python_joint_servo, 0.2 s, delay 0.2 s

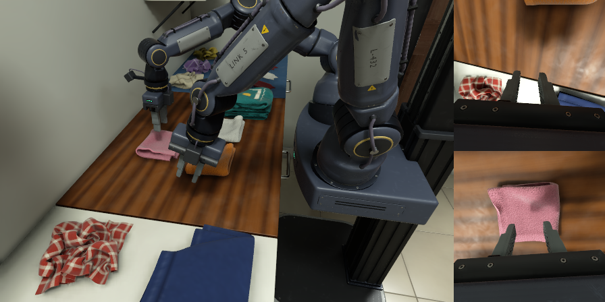R joints -8 69 35 56 -55 73 46, 606 27 892, 8 3 -100, 1 -100 -3, 44. L joints 9 16 3 124 -47 24 -59, 432 263 911, 34 0 -94, -94 0 -34, 28. Torso joints 503. Base. Camera 229 719 1349, 18 -78 -61, -98 -21 -3
right.servo_j([-0.147, 1.210, 0.614, 0.981, -0.952, 1.280, 0.804])
right.gripper.move(0.044)
left.servo_j([0.163, 0.286, 0.054, 2.158, -0.817, 0.416, -1.033])
left.gripper.move(0.028)
torso.move(0.503)
base.move(0.000, 0.000, 0.000)

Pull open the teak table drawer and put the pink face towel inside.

right.servo_j([0.067, 1.167, 0.725, 1.072, -0.833, 1.171, 0.660])
right.gripper.move(0.047)
left.servo_j([0.162, 0.286, 0.053, 2.158, -0.818, 0.416, -1.031])
